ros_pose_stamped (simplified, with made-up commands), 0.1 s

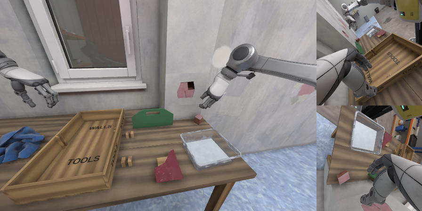R 618 -343 1011, 71 7 -70, -59 62 -53, 72, tips 11 7 134, 26 95 135, 7 95 135, -11 44 72. L 606 404 1045, 0 0 -100, 3 100 0, 56, tips 13 -15 134, 25 -87 136, 7 -87 135, -11 -43 71. Base. Camera 146 -14 1236, 88 -14 -45, -15 -99 0
right_pose: {position: {x: 0.6177, y: -0.3435, z: 1.0107}, orientation: {x: -0.416, y: 0.824, z: -0.138, w: 0.359}}
right_gripper: {position: 0.0719}
right_thumb: {thumb_x: 0.0115, thumb_y: 0.0070, thumb_z: 0.1339}
right_index: {index_x: 0.0255, index_y: 0.0952, index_z: 0.1354}
right_middle: {middle_x: 0.0070, middle_y: 0.0951, middle_z: 0.1350}
right_ring: {ring_x: -0.0107, ring_y: 0.0437, ring_z: 0.0717}
left_pose: {position: {x: 0.6057, y: 0.4038, z: 1.0448}, orientation: {x: 0.015, y: 1.000, z: 0.000, w: 0.001}}
left_gripper: {position: 0.0562}
left_thumb: {thumb_x: 0.0127, thumb_y: -0.0148, thumb_z: 0.1339}
left_index: {index_x: 0.0251, index_y: -0.0873, index_z: 0.1357}
left_middle: {middle_x: 0.0070, middle_y: -0.0871, middle_z: 0.1354}
left_ring: {ring_x: -0.0106, ring_y: -0.0434, ring_z: 0.0711}
base: {forward: 0.0000, left: 0.0000, turn_left: 0.000}

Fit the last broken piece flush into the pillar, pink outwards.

right_pose: {position: {x: 0.6167, y: -0.3560, z: 0.9999}, orientation: {x: -0.383, y: 0.863, z: -0.100, w: 0.314}}
right_gripper: {position: 0.0725}
right_thumb: {thumb_x: 0.0118, thumb_y: 0.0075, thumb_z: 0.1339}
right_index: {index_x: 0.0255, index_y: 0.0956, index_z: 0.1354}
right_middle: {middle_x: 0.0070, middle_y: 0.0955, middle_z: 0.1350}
right_ring: {ring_x: -0.0107, ring_y: 0.0437, ring_z: 0.0718}
left_pose: {position: {x: 0.6056, y: 0.4036, z: 1.0450}, orientation: {x: 0.015, y: 1.000, z: -0.001, w: 0.001}}
left_gripper: {position: 0.0555}
left_thumb: {thumb_x: 0.0125, thumb_y: -0.0143, thumb_z: 0.1339}
left_middle: {middle_x: 0.0071, middle_y: -0.0864, middle_z: 0.1355}
left_ring: {ring_x: -0.0106, ring_y: -0.0430, ring_z: 0.0712}
base: {forward: 0.0001, left: 0.0001, turn_left: 0.000}
